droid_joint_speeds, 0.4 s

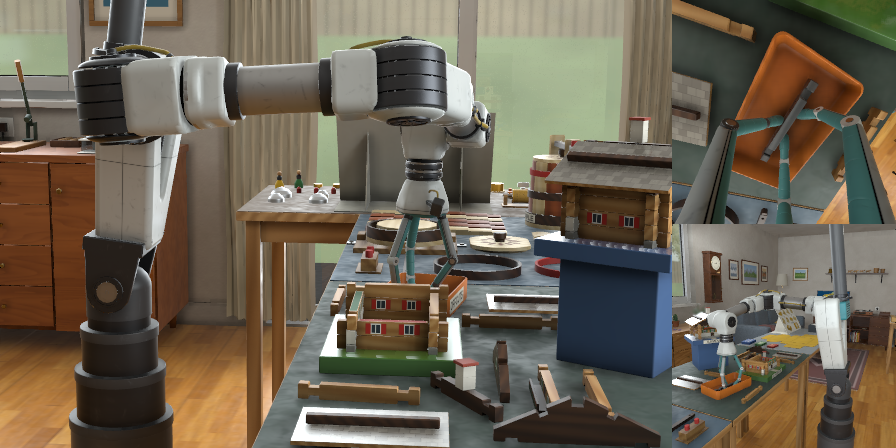R joints 103 10 -104 90 -83 76 93, 475 118 17, -2 2 -100, -97 26 2, 27, tips 0 -7 199, 23 14 199, -23 14 200. Torso joints 252. Base. Camera 432 -1606 425, -5 99 -16, 100 6 1

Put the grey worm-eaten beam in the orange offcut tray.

[0.00, 0.00, 0.00, 0.00, 0.00, 0.00, 0.00, 0.63, 0.000, -0.049, 0.006, 0.053, 0.039, 0.001, -0.054, 0.041, 0.003, 0.000, 0.000, 0.000, 0.000]
